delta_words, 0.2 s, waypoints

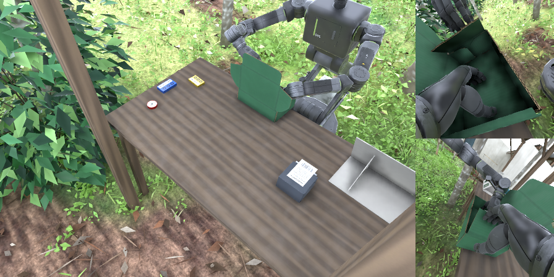R 249 976 1275, 27 94 -21, 56 -33 -76, 66, tips 15 6 125, 21 86 126, 4 88 125, -13 89 122, -27 90 109. L 342 1080 1120, 8 99 13, 76 2 -66, 74, tips 16 0 124, 21 -90 125, 5 -90 124, -12 -91 122, -28 -93 108. Base. Camera 1898, -1 77 64, 100 1 0

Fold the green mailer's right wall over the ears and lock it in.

R right 5 down 26 near 16 tipaway 1 ccw 9 tipright 3 close 16t501514500i500494500m500495500r500498500l500498500 L right 3 down 14 tipaway 1 close 3t499496501i500500500m499499501l500500500 B500500500
